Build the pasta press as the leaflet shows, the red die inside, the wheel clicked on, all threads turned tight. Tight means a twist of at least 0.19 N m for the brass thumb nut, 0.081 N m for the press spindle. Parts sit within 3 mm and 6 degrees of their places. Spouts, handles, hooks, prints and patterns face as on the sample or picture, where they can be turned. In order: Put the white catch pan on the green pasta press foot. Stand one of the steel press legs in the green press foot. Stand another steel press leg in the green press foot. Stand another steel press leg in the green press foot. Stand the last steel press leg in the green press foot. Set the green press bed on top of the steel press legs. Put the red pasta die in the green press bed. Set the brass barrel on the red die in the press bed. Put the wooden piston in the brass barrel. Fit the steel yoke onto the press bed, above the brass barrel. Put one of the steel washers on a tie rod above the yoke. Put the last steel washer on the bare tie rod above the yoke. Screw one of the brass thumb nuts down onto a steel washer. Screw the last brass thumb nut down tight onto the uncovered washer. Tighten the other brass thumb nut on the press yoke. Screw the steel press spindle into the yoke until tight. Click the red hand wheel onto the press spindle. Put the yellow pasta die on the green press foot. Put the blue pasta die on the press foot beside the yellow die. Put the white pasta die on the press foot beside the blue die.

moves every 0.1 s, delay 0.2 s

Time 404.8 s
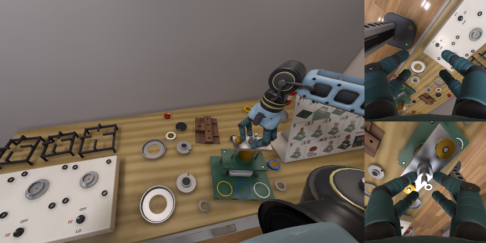C546 R560605331493599492575500434022t519481631i519519631m481519631r481481631e617546280 L419562257500600500427500568049t519533631i519467631m481467631r481533631e380539200 E471546

R510500497500431500500e499502504
R510500499500431500500
R510499501500430500500
R509499502500430500500
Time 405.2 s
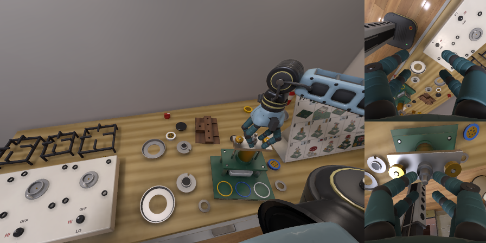C546 R564606330501599489599500510022t519481631i519519631m481519631r481481631e617547281 L419562257500600500427500568049t519533631i519467631m481467631r481533631e380539200 E471546

R508499504500430500500
R507500506500431500500
R505500508500431500500e500503501
R503500509500431500500
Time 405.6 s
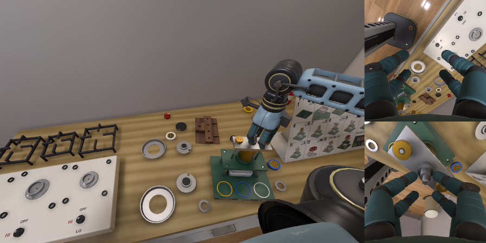C546 R567606332509599493559500581022t519481631i519519631m481519631r481481631e616547281 L419562257500600500426500568049t519533631i519467631m481467631r481533631e380540200 E471546

R501499509501431500500t500504500i500495500m500496500r500505500
R500499509501431500500
R498499508501434499500t500504500i500495500m500496500r500505500
R497499505500453499500t500504500i500496500m500496500r500504500
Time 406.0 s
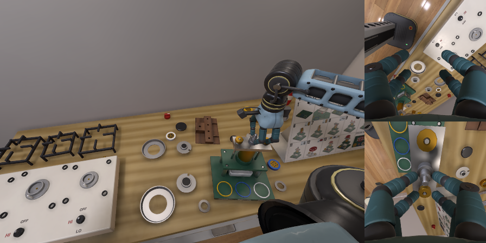C546 R568606335510599502481500598016t519483631i519516631m481517631r481484631e617547281 L419562257500600500426500568049t519533631i519467631m481467631r481533631e380540200 E471546

Rt500501500i500498500m500499500r500501500
R499499500500492500500t500511496i500481492m500483493r500517492
Rt500521488i500467479m500469481r500531480
Rt500525485i500463474m500467477r500533476
